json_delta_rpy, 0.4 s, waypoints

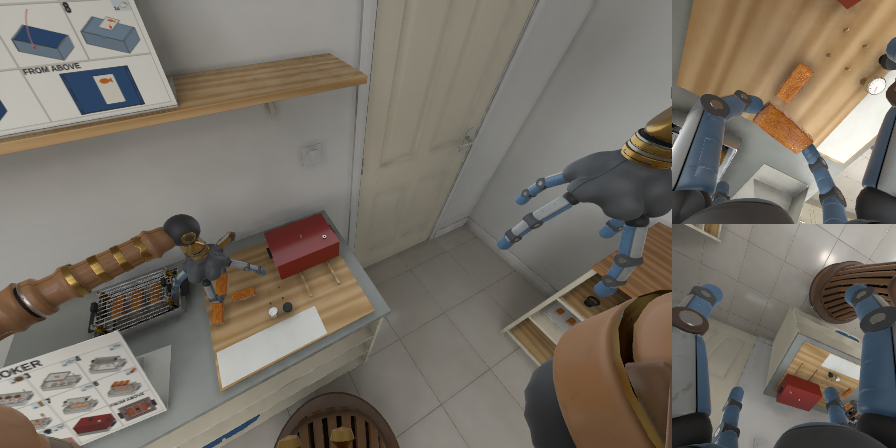R 355 -480 529, 0 0 -100, 0 100 0, 195, tips 0 -110 179, 109 0 179, 0 109 179, -109 0 179. L 561 328 144, 0 0 -100, 10 -99 0, 195, tips 0 141 158, 51 0 181, 0 -140 161, -51 0 181. Base. Camera 112 -11 906, 66 -8 -75, -12 -99 0

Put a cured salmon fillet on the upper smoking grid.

{"right": {"position": {"x": -0.1, "y": 0.2, "z": 0.2}}, "left": {"position": {"x": 15.5, "y": 102.1, "z": 4.4}, "rotation": {"roll": 0.2, "pitch": 0.1, "yaw": 5.2}, "thumb": {"thumb_x": 0.0, "thumb_y": 0.1, "thumb_z": -0.1}, "index": {"index_x": -5.7, "index_y": 0.0, "index_z": -1.2}, "ring": {"ring_x": 5.7, "ring_y": 0.0, "ring_z": -1.2}}, "base": {"forward": 0.2, "left": -0.1, "turn_left": 0.0}}
